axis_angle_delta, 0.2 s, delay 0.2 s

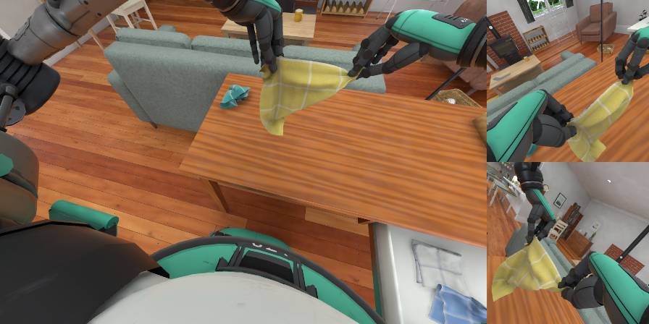R 489 -115 1075, 27 39 -88, 63 62 47, 0, tips 12 41 124, 24 48 125, 4 52 126, -12 47 121, -28 49 109. L 485 53 1071, -9 -33 -94, -97 25 1, 0, tips 16 -40 125, 23 -53 126, 4 -46 125, -12 -47 122, -28 -49 109. Base. Head 15 54. Camera 122 19 1278, 46 15 -87, 26 -97 -3

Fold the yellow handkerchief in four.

right position: 0.0 -0.1 0.0; rotation: -0.89 0.23 0.40 0.1; thumb: 0.6 1.8 -0.7; index: -0.3 -1.0 -0.4; middle: 0.0 -0.6 -0.3; little: 0.0 0.1 0.0
left position: 0.1 -0.6 0.0; rotation: -0.99 0.08 -0.09 0.2; gripper: 0.0; thumb: 0.1 -2.0 -0.8; index: -0.3 1.4 -0.5; middle: 0.0 0.4 -0.2; ring: 0.0 0.0 0.0; little: 0.0 0.0 0.0
base: 0.0 0.0 0.0
